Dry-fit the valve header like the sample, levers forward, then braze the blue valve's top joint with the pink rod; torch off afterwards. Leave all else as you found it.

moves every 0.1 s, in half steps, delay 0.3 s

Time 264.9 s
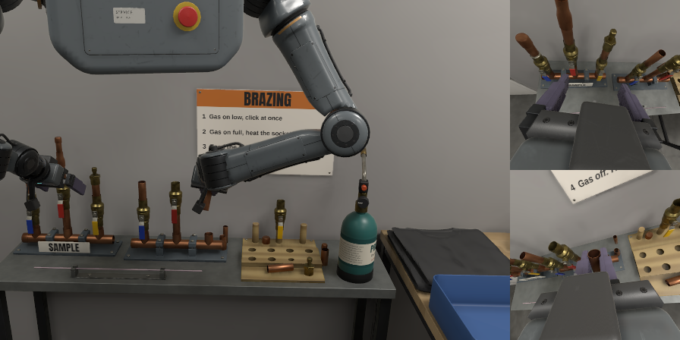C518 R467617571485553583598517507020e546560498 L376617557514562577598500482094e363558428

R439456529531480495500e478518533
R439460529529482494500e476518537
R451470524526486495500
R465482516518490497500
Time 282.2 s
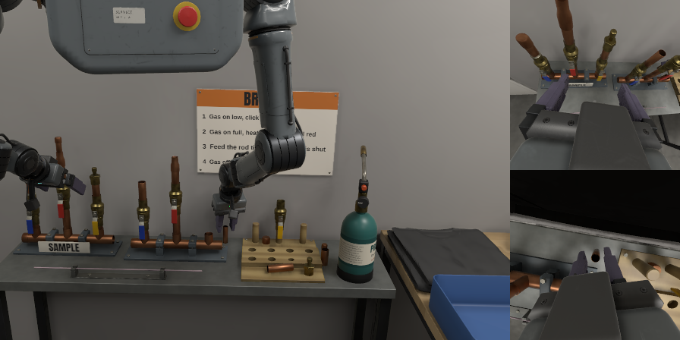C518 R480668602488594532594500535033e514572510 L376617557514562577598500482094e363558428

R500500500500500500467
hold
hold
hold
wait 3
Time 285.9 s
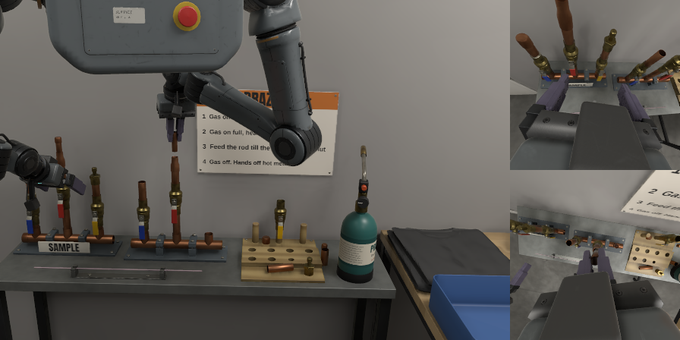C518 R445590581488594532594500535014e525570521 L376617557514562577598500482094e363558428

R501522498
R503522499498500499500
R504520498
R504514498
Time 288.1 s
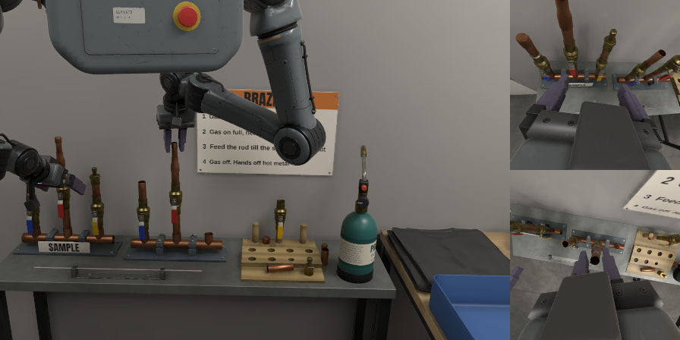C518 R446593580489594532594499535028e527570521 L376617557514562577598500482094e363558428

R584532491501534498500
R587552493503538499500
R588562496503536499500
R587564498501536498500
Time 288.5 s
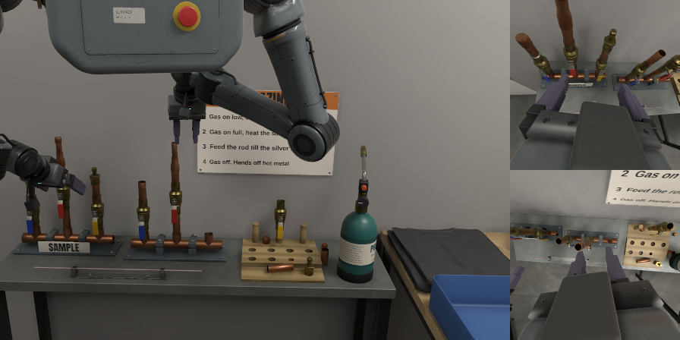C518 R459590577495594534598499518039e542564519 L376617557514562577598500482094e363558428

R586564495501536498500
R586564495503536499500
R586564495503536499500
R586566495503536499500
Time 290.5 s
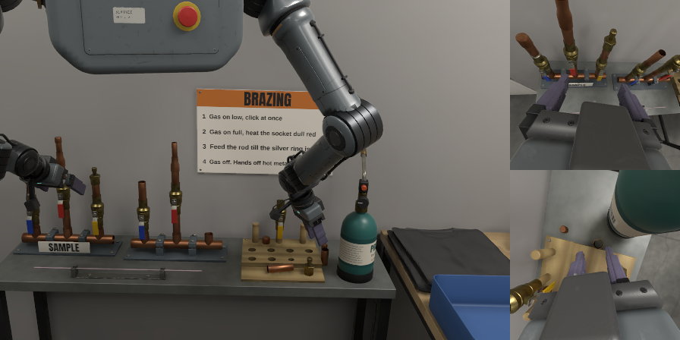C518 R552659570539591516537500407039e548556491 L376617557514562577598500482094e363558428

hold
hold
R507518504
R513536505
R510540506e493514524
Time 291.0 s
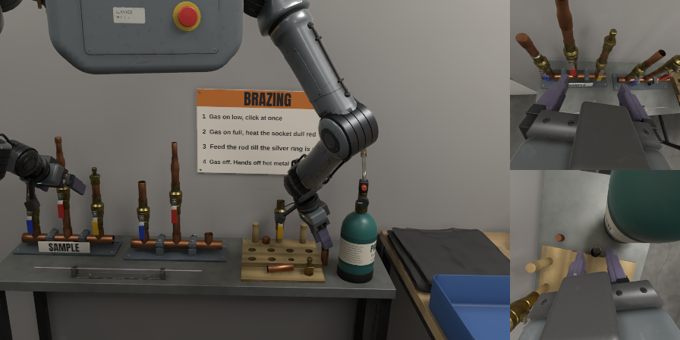C518 R554660570539591515535500406039e548556491 L376617557514562577598500482094e363558428

R508536502e494512522
R506522501e494508515
Re497502505
hold
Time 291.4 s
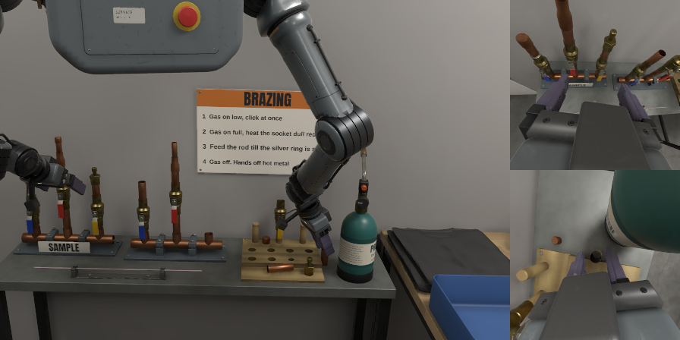C518 R556668571540591515535500406039e546559495 L376617557514562577598500482094e363558428

R500498500500500500461
hold
R500500500
hold
hold
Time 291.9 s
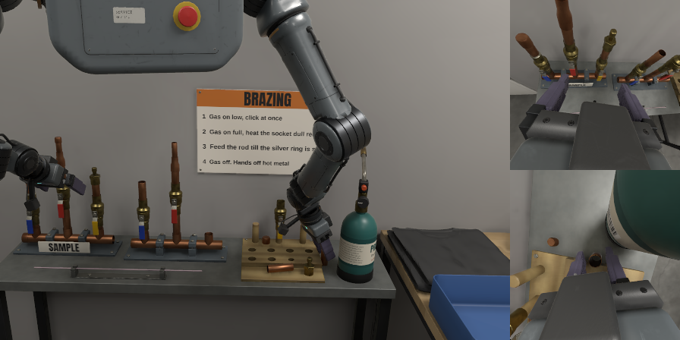C518 R556669571540591515535500406039e546559496 L376617557514562577598500482094e363558428

hold
hold
hold
R503480506
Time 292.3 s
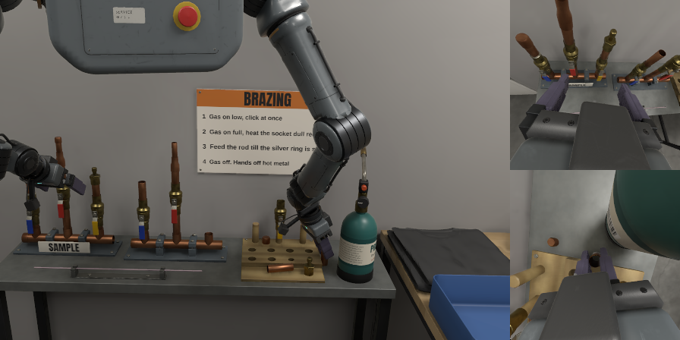C518 R557669571540591515535500406020e546559496 L376617557514562577598500482094e363558428

R506460513
R503450515500498500500
R490448517498494499500
R453458517500482500500
R417472514500472500500e530484513
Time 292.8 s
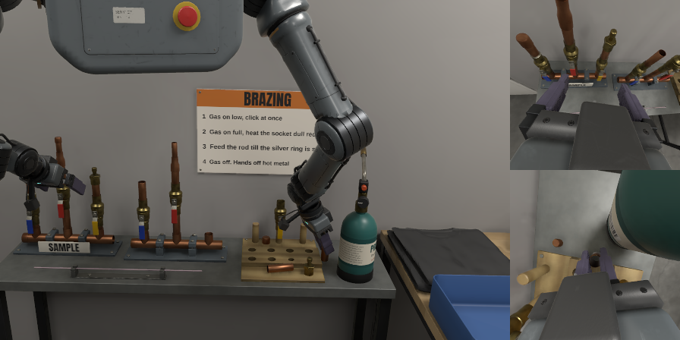C518 R557664573539591515535500407020e547558493 L376617557514562577598500482094e363558428

R399482510500466500500
R396484511500464500500
R395486508500464500500
R394488507500464500500
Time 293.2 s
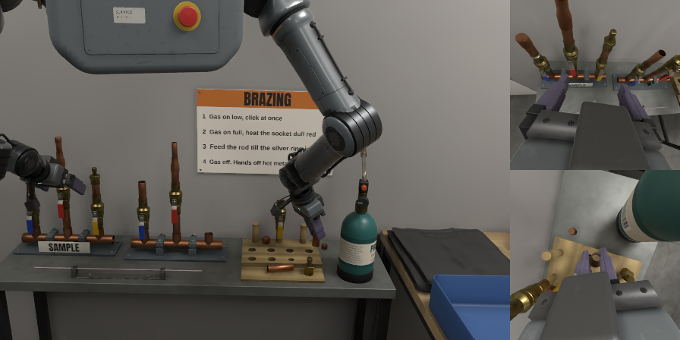C518 R544655576537591521550500413020e553555496 L376617557514562577598500482094e363558428

R393490509500464500500e506506557
R393490509500464500500e498510559
R394488507499464502500e490512557
R394488507499466502500
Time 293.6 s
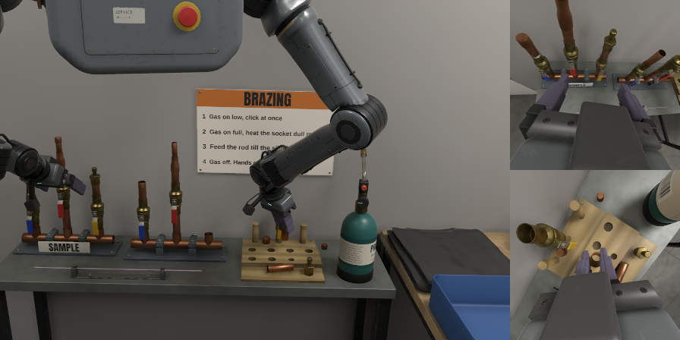C518 R521652578530590531572500431020e555555507 L376617557514562577598500482094e363558428

R394488507500466500500
R394488507500464500500
R395488505500464500500
R399490506500466500500
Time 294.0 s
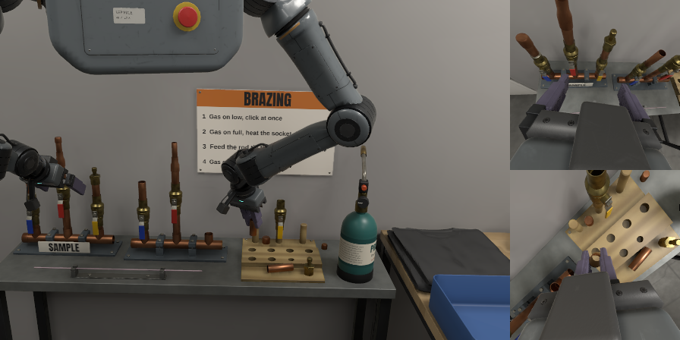C518 R497650580520591537588500453020e551558520 L376617557514562577598500482094e363558428

R418492505499474502500
R442492503499482502500
R472496500500490500500
R493500500500496500500
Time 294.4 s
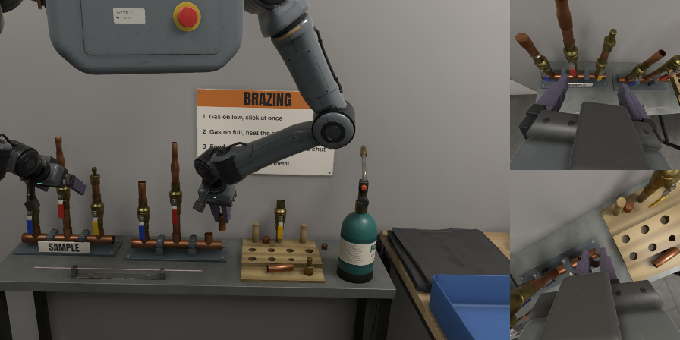C518 R475647581510590542597500477020e543562528 L376617557514562577598500482094e363558428

hold
hold
R500514500
R502528501
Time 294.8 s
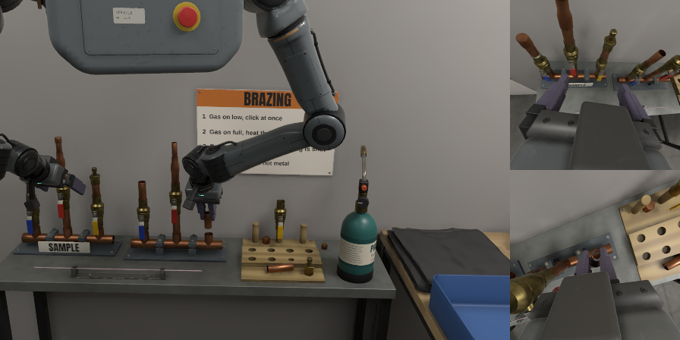C518 R469647581507591542599500484020e542563529 L376617557514562577598500482094e363558428

R502530501e492504498
R502526501
R502524501
R501524498
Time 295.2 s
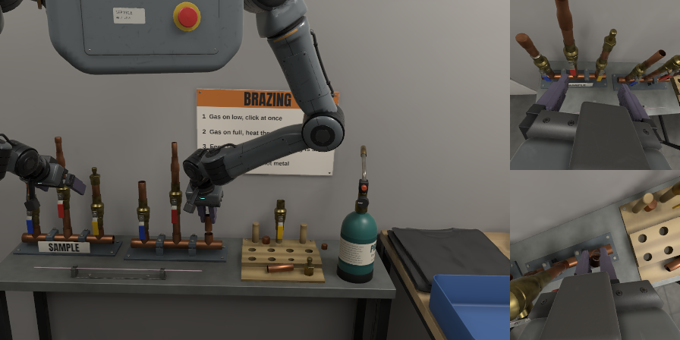C518 R469651581507591542599500484020e540564528 L376617557514562577598500482094e363558428

R502524497
R502522497
R504514498
hold
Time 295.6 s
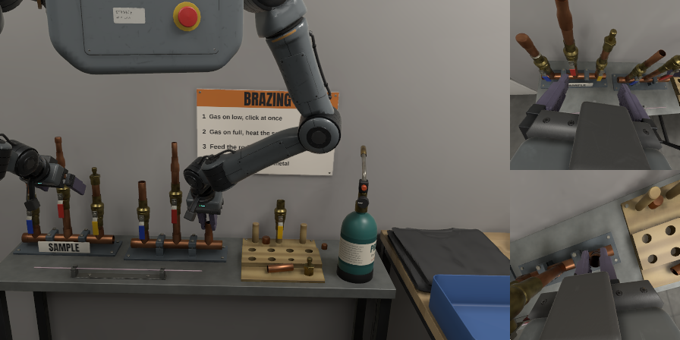C518 R470656582507590542599500483020e538565528 L376617557514562577598500482094e363558428

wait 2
R502508497
R501504498500500500514
R499502497
hold
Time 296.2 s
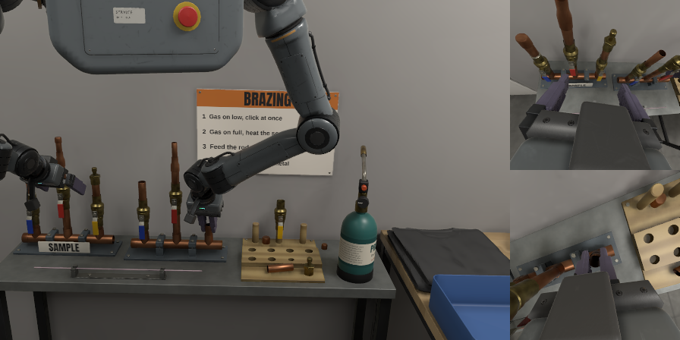C518 R470656582507590542599500483020e538565527 L376617557514562577598500482094e363558428

hold
hold
hold
hold
hold
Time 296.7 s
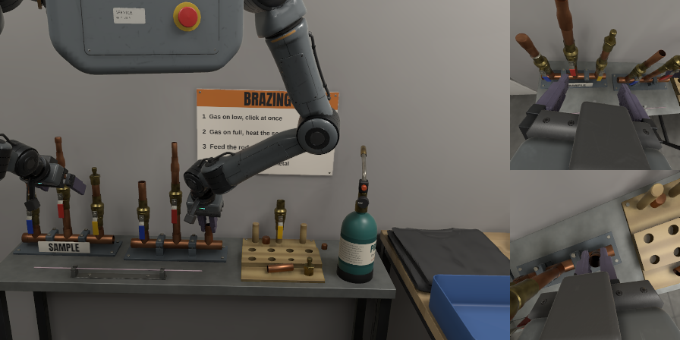C518 R470657581507590542599500483034e538565527 L376617557514562577598500482094e363558428

hold
R500480493
R504458486500500500508
R526442495496496500500
R549436511493494500500
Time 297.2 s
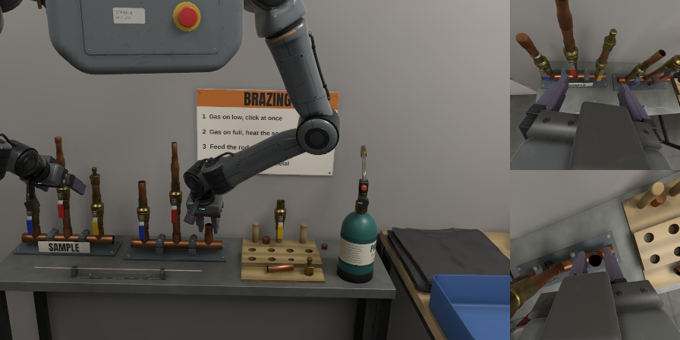C518 R469655581507590542599500483034e539565528 L376617557514562577598500482094e363558428

R570440527493492500500
R580450533493492500500
R587464537491492499500e522488420
R594478541491492499500e497500426
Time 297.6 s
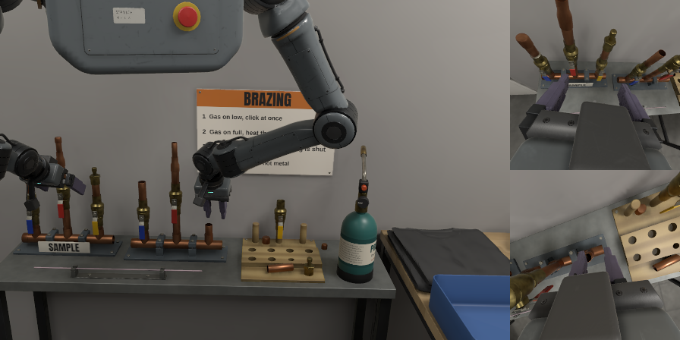C518 R479641583505592539599500487041e550559522 L376617557514562577598500482094e363558428

R599488544493492500500e482508443
R600494543493492500500e478512471
R599496540491492499500e482510499
R593498539490492501500e492506521
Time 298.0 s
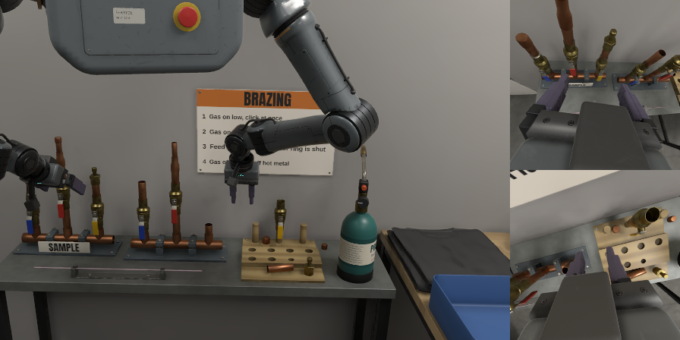C518 R499636591502594533600500494042e551558506 L376617557514562577598500482094e363558428

R574500532493494500500
R553500524496496500500
R526500511
hold
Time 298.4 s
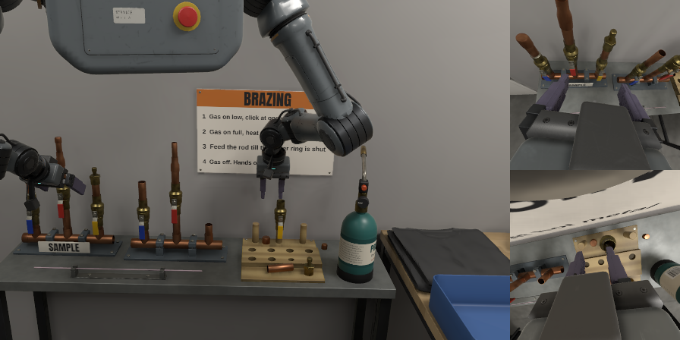C518 R519635599500596527600500499042e549559508 L376617557514562577598500482094e363558428

hold
R500500500
hold
R500510500
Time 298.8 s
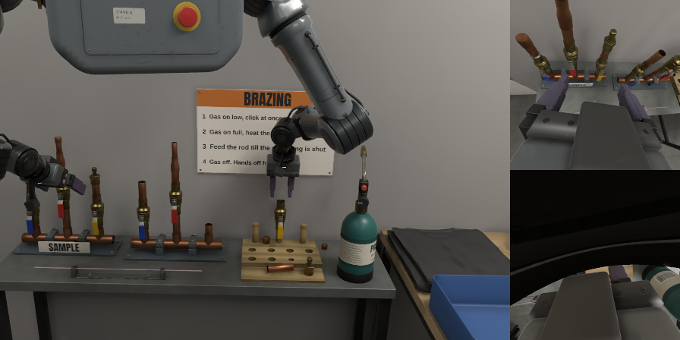C518 R523635601500597526600500500042e550559509 L376617557514562577598500482094e363558428

R501526503
R501534505
R501536505
R500528504
hold
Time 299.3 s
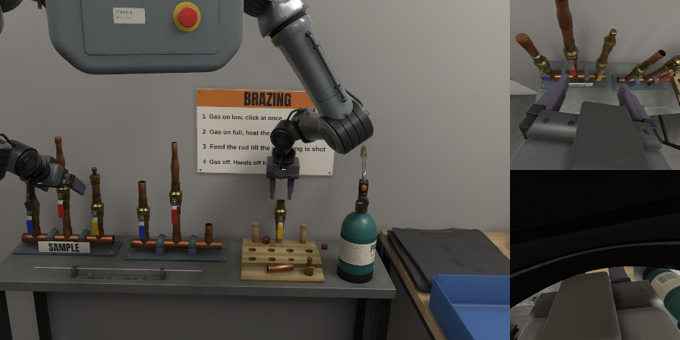C518 R523639601500597526600500500042e550559511 L376617557514562577598500482094e363558428

R499500502500498500500
hold
R500500500500500500460
R498500499500502500460
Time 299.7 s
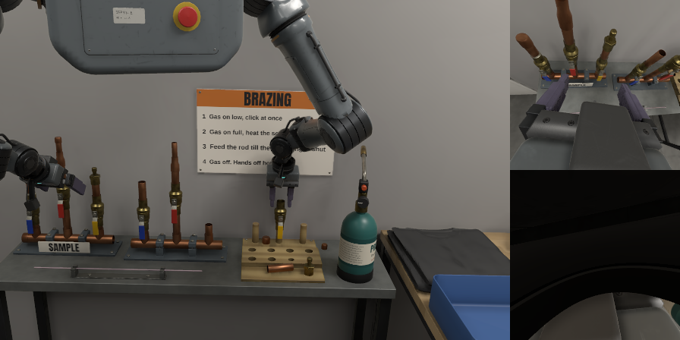C518 R523644602500597526600500500042e550559512 L376617557514562577598500482094e363558428

R499500497500500500460
hold
R502500501500500500472
hold
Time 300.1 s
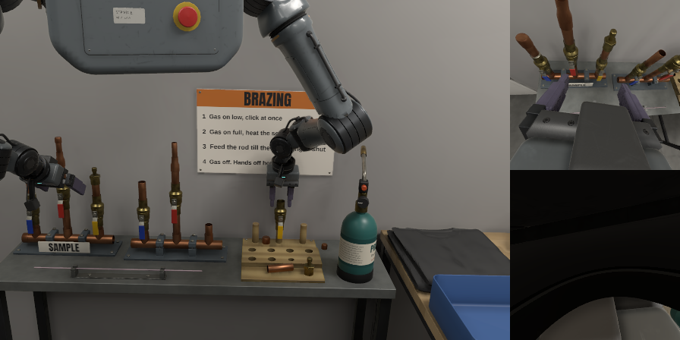C518 R523644602500597526600500501035e550559511 L376617557514562577598500482094e363558428

hold
hold
hold
hold
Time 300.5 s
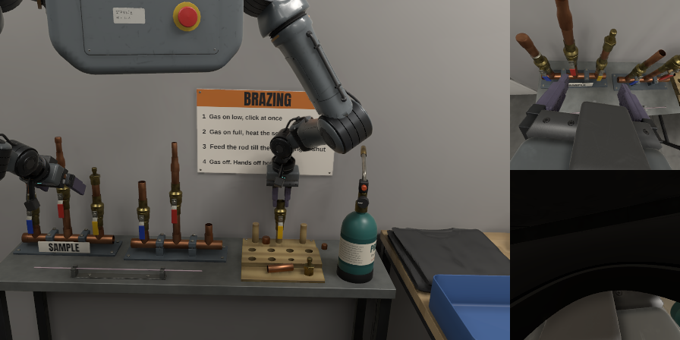C518 R523644602500597526600500501025e550559511 L376617557514562577598500482094e363558428

R500480500
R496460500
R482452494
R462454485
R436464474
R417476467
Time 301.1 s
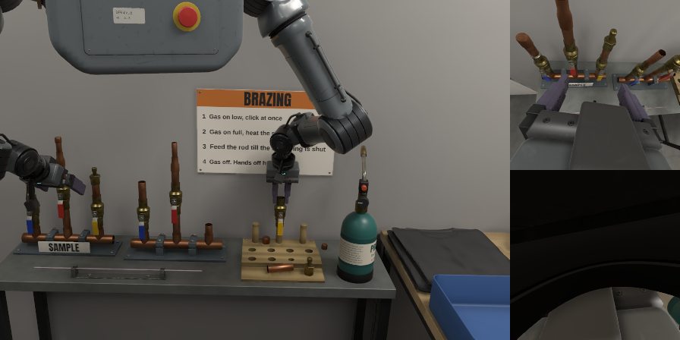C518 R522638601500597526600500501025e549560510 L376617557514562577598500482094e363558428

R407482464
R407484464
R410486463
R410486463
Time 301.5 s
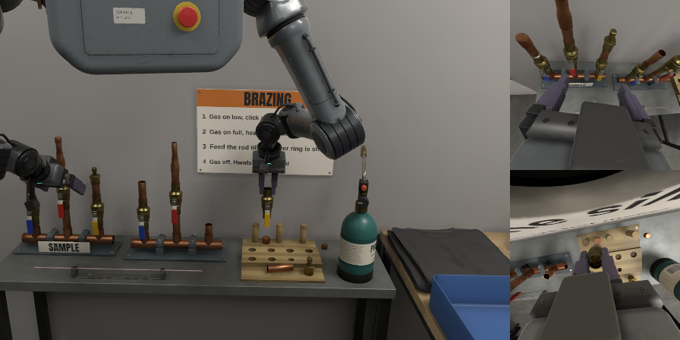C518 R507631595500597526600500501025e543563506 L376617557514562577598500482094e363558428

R410488463
R414488465
R432490474
R453492482
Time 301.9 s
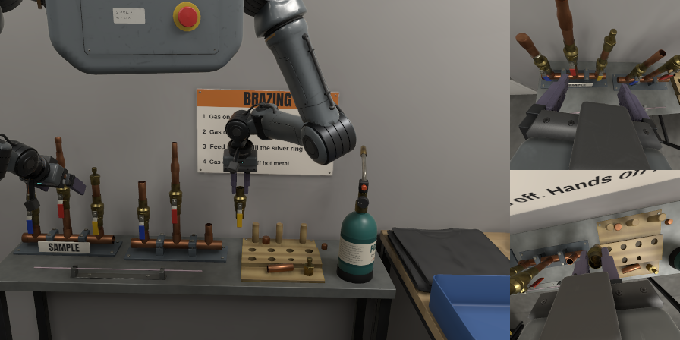C518 R487628587500597526600500501025e540565506 L376617557514562577598500482094e363558428

R476496490
R493498496
hold
hold
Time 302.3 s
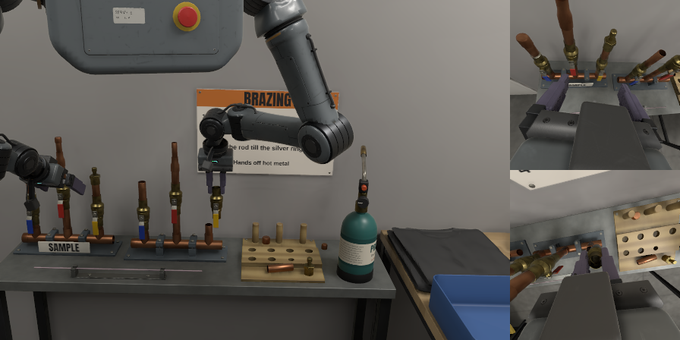C518 R473626582500597526600500501025e539565510 L376617557514562577598500482094e363558428

R490510501499500502500
R480522502498500503500
R482524503
R490520501e511496529
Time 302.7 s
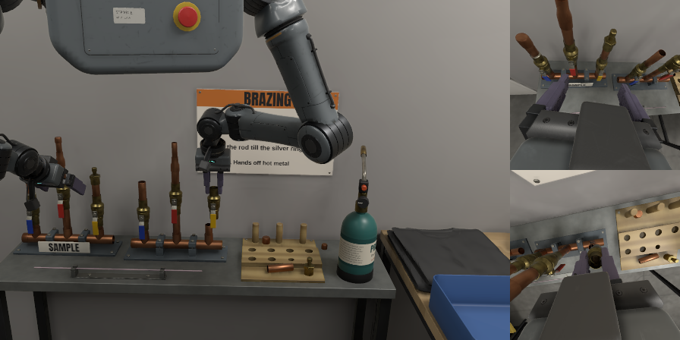C518 R473627582500597526600500501025e539565511 L376617557514562577598500482094e363558428

R497518501
R500520500
R498520499
R501518498
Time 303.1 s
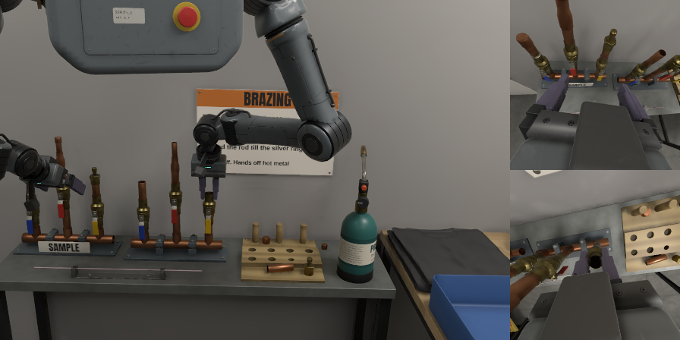C518 R469632582499597525600501501025e541565517 L376617557514562577598500482094e363558428

R503516499
R504516498
hold
R503514495
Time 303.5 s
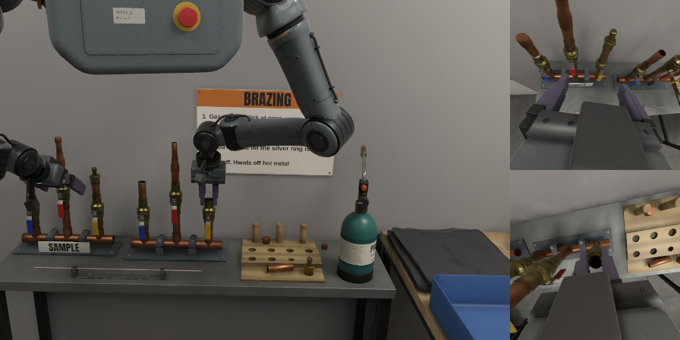C518 R470637582498597525600501501026e543564520 L376617557514562577598500482094e363558428

hold
hold
R501508498
R500504500499500502512
